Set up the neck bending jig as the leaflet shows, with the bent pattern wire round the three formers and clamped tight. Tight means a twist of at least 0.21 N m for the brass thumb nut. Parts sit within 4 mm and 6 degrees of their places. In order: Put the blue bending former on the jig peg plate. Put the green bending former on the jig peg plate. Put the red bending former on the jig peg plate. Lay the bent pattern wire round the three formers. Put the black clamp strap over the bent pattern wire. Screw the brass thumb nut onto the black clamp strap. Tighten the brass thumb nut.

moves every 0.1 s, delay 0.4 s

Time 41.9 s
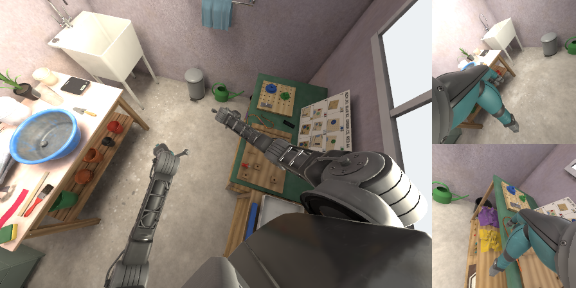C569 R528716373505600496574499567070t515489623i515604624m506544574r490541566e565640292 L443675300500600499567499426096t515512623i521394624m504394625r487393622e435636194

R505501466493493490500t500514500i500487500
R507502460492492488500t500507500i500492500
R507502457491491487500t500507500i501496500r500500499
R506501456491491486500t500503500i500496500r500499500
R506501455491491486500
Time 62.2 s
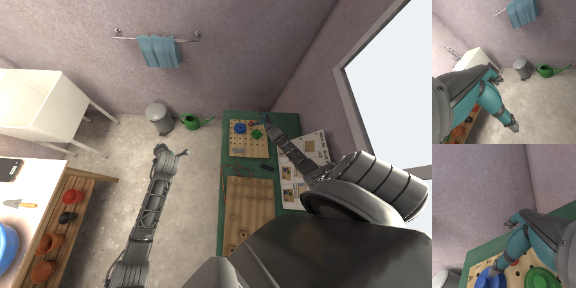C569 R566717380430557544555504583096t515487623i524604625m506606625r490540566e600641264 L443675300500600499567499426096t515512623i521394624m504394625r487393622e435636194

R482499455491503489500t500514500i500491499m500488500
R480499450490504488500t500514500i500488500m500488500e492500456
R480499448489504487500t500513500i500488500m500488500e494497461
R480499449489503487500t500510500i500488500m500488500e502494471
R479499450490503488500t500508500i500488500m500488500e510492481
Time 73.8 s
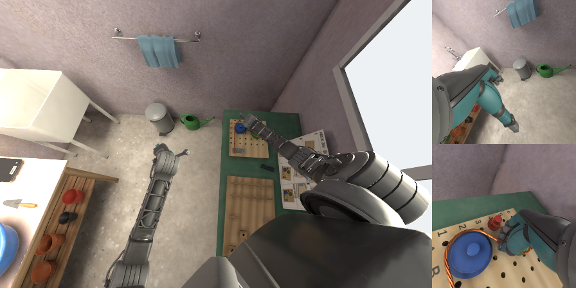C569 R560731366484599498585515551006t515535624i524556625m506557625r490542556e589641283 L443675300500600499567499426096t515512623i521394624m504394625r487393622e435636194

R500505500
R501505500499500500500
R501504500
R500504500i497490496m499487493r500501500
R500505499
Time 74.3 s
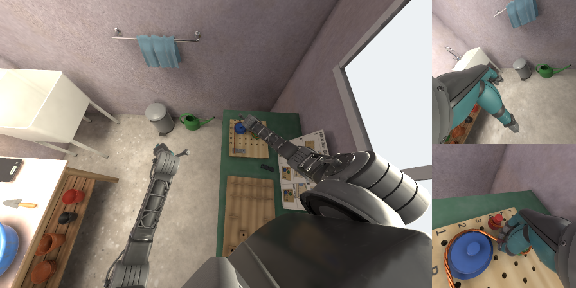C569 R561734366484599498585515551006t515535624i524556625m506557625r490542556e587641283 L443675300500600499567499426096t515512623i521394624m504394625r487393622e435636194

R501504499500499500500
R500503499
R500500499500500500500
hold
hold
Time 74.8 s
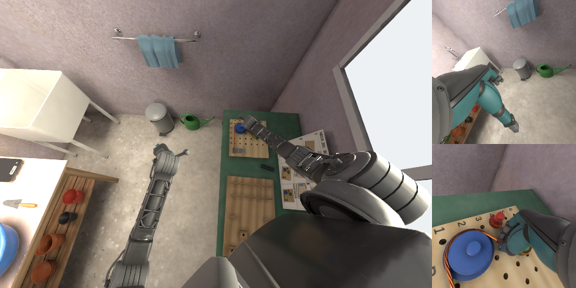C569 R561735366484599497585515551006t515535624i523556624m506556624r490543556e586641284 L443675300500600499567499426096t515512623i521394624m504394625r487393622e435636194

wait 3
Rt501515495i499495498m500493497
Rt500501500i500499500m500499500
R500499499t500498500i500502500m500502500
Rt500496500i500504500m500504500
Rt500495499i500507500m500507500r500499502
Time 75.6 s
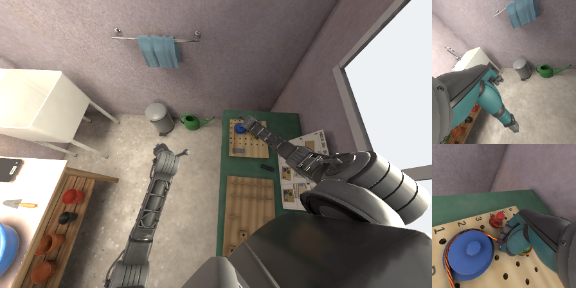C569 R561735366484599497585515551007t515534624i523556624m506556624r490543556e586641284 L443675300500600499567499426096t515512623i521394624m504394625r487393622e435636194

Ri500507500m500507500r500499505
Rt500497500i500505501m500505501r500497506
Rm500504501r500498506
R501499500t500500501r500499505
R501496500t500501500i501502500m500503501
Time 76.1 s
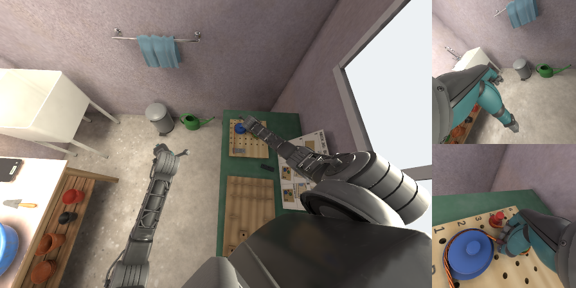C569 R561735366484599497585515551017t515529624i523561625m506561624r490542557e587641284 L443675300500600499567499426096t515512623i521394624m504394625r487393622e435636194

R500491500r500500502
R500483501
R500475501m500499500r500500501
R500468501
R499467500
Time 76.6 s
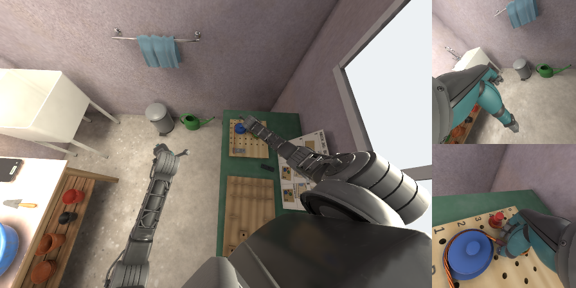C569 R561733366484599497585515551023t515528624i524565625m506567625r490540565e588641283 L443675300500600499567499426096t515512623i521394624m504394625r487393622e435636194

R500473500
R500483501
R500493500
hold
hold
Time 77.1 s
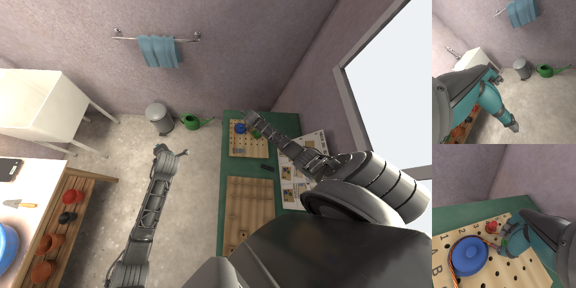C569 R561720366484599497585515551022t515528624i524566625m506566625r490540566e594639281 L443675300500600499567499426096t515512623i521394624m504394625r487393622e435636194

hold
R501500495500502499500t500488500i500511500m500511500
R504500488499505499500t500476500i500523500m500523500
R508500477499509498500t500467500i500533500m500529501
R512500468498512498500t500471499i499525500m500529500e509502482
R515501460498515497500e510502476
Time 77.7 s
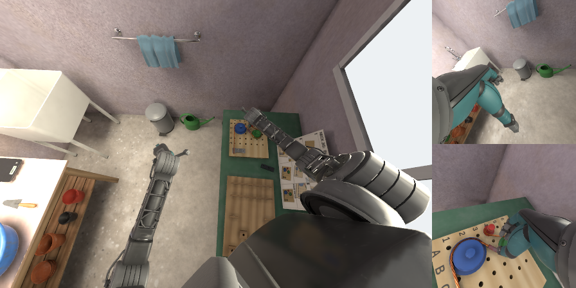C569 R561717366484599497585515551023t515528624i524566625m506566625r490540566e595639280 L443675300500600499567499426096t515512623i521394624m504394625r487393622e435636194

R517501455498517496500i500506500e508503472
R517501452497519496500i500504499e506504469
R517501453497519497500e505503469
R517501453497519497500e504502469
R517501453497518496500
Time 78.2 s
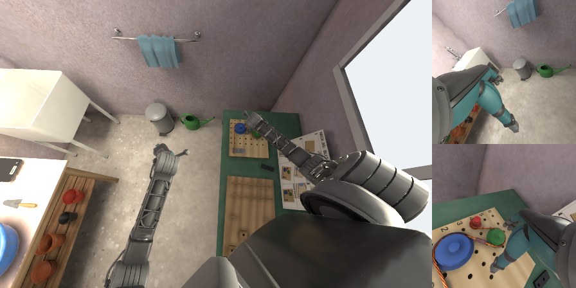C569 R567717351488599498594512533096t515490624i523601625m506604626r490540566e599641270 L443675300500600499567499426096t515512623i521394624m504394625r487393622e435636194

R517501453497518496500
R517500453498518496500
R517500453498519496500
R517502454497518496500e506494474
R515507460497516497500e511492484
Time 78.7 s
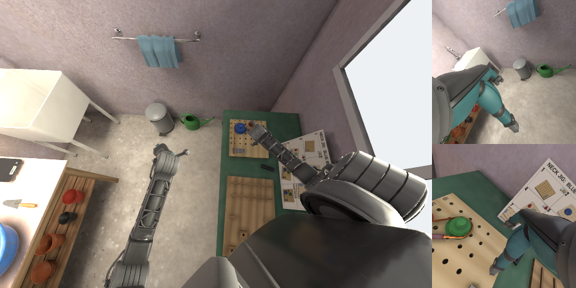C569 R576717326493600497600507500096t515489623i523602625m506605626r490540566e601641253 L443675300500600499567499426096t515512623i521394624m504394625r487393622e435636194

R513514468498513497500e510493491
R508524478499509498500e504498499
R504531487499505499500e499502506
R502532495e494505508
R501528499e491505508
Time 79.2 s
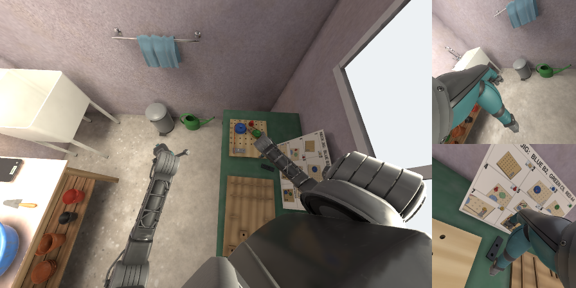C569 R585719302498600494594500467096t515489623i523602625m506605626r490540566e603639241 L443675300500600499567499426096t515512623i521394624m504394625r487393622e435636194

R500520500e493504506
R500511500
R500505500
hold
hold
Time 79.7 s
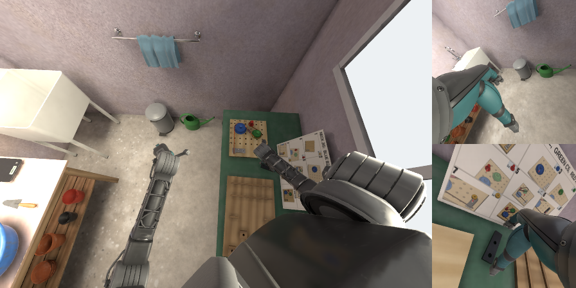C569 R586734299499600493593498463096t515489623i523602625m506605626r490540566e601641244 L443675300500600499567499426096t515512623i521394624m504394625r487393622e435636194

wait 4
R501500500
R502502501
R503503502
R503504502
R502505501
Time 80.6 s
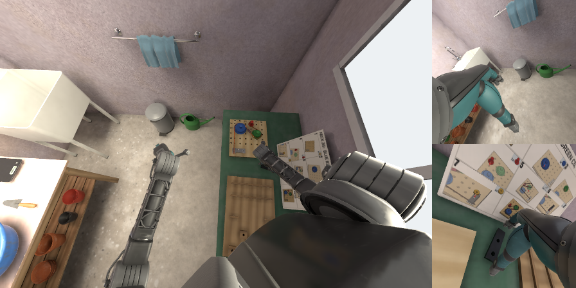C569 R586735299499600494593499463096t515489623i523602625m506605626r490540566e601641244 L443675300500600499567499426096t515512623i521394624m504394625r487393622e435636194

R501505501
R500506500
R500506500
R500506500
R500506500
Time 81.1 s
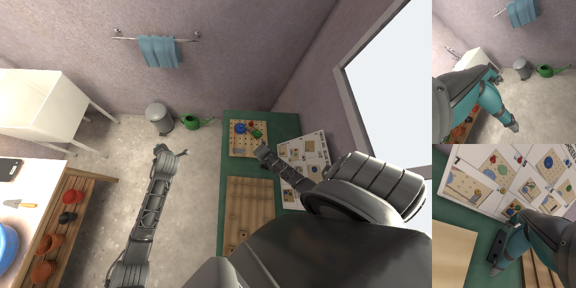C569 R587737299499600494593499463096t515489623i523602625m506605626r490540566e600641245 L443675300500600499567499426096t515512623i521394624m504394625r487393622e435636194

R500505500
R499505500
R500504500
hold
R500500499
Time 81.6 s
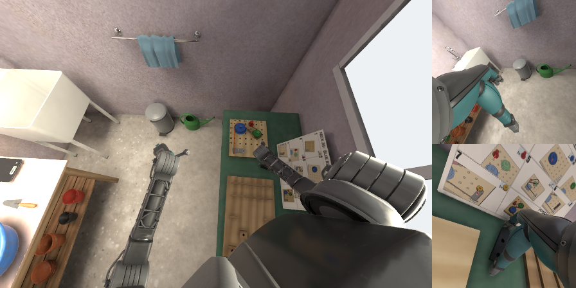C569 R587740299499600494593499463096t515489623i523602625m506605626r490540566e599642246 L443675300500600499567499426096t515512623i521394624m504394625r487393622e435636194

Rm501500500
hold
hold
hold
hold
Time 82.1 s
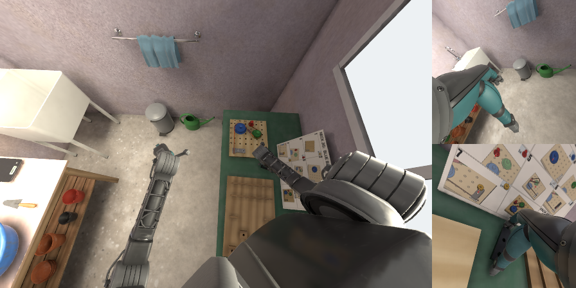C569 R587741299499600493593498463096t515489623i523602625m506605625r490540566e598642247 L443675300500600499567499426096t515512623i521394624m504394625r487393622e435636194

Rt500508501i500497500m500495500
hold
Rm500495500
Rt500505500i501505498m500495500
Rt500499500m500495500
Rt500499500m500495500
Rm500495500
Rt500509501i500501500m500497500
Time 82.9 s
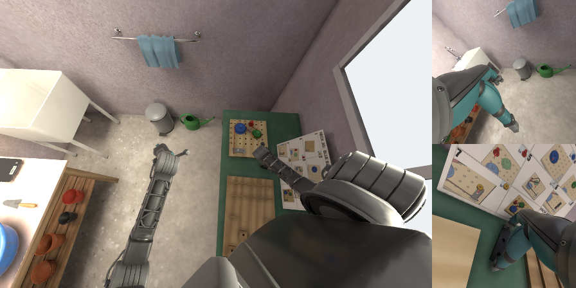C569 R587741299499600494593498463089t515495624i523598627m506600625r490540566e598642246 L443675300500600499567499426096t515512623i521394624m504394625r487393622e435636194

Rt501523501i500494501m500491500r500500497
Rt501536499i499487502m500484499
Rt502537499i499485503m500481499r500500497
Rt502537497i499485502m500478498r500500497
Rr500500497
Rr500500497
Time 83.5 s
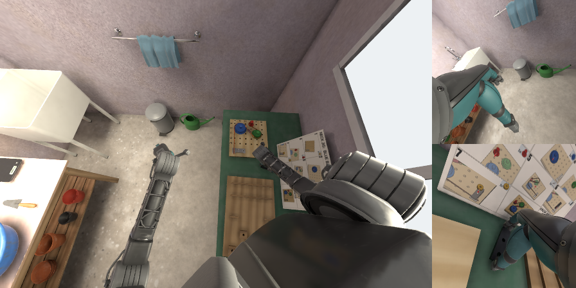C569 R587740299499600494593499463083t515499625i523598627m506597625r490540564e598642246 L443675300500600499567499426096t515512623i521394624m504394625r487393622e435636194

Rr500500497
hold
Rt501536497r500501497
R500499500
R500494500
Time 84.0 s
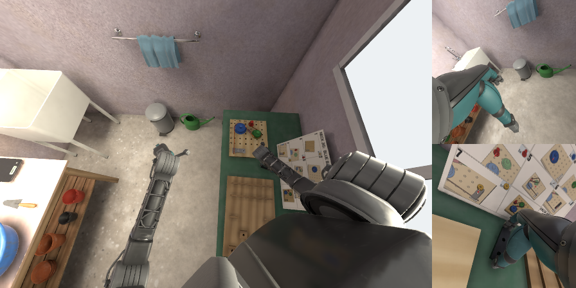C569 R587740299499600494593499463082t515500625i523597627m507596625r490540560e598642246 L443675300500600499567499426096t515512623i521394624m504394625r487393622e435636194

R500486500r500501499
R500476500
R501466500
R500457500
R500458500e515490491
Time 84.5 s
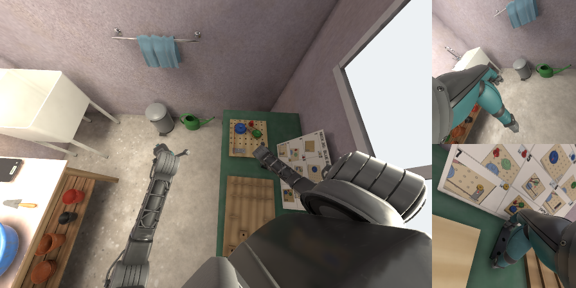C569 R587739299499600494593499463082t515500625i523597627m507596625r490541557e599642245 L443675300500600499567499426096t515512623i521394624m504394625r487393622e435636194

R500467500
R500480501
R500491501
hold
hold
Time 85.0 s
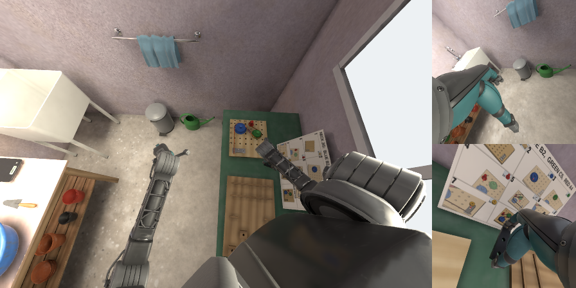C569 R587721299499600494593499463082t515500625i523597627m507596625r490542556e606637240 L443675300500600499567499426096t515512623i521394624m504394625r487393622e435636194

hold
B501499503
R500499500 B505495514
B511489529
B516482544
